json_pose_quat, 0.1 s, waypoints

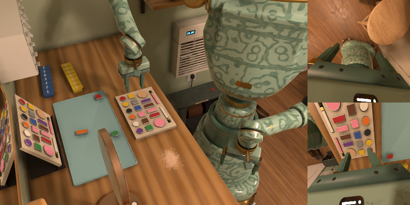R 260 -405 904, -1 0 -100, 71 -71 0, 50. L 346 60 716, 0 0 -100, 0 -100 0, 110. Base. Camera 1029 -32 1651, -67 -25 -70, -36 93 1
{"right": {"position": [0.260, -0.405, 0.904], "rotation": [0.001, 0.924, 0.382, -0.004], "gripper": 0.050}, "left": {"position": [0.346, 0.060, 0.716], "rotation": [0.001, -1.000, 0.000, 0.001], "gripper": 0.110}, "base": [0.000, 0.000, 0.000]}

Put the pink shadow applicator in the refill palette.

{"right": {"position": [0.287, -0.433, 0.933], "rotation": [0.002, 0.924, 0.382, -0.003]}, "left": {"position": [0.346, 0.059, 0.716]}}
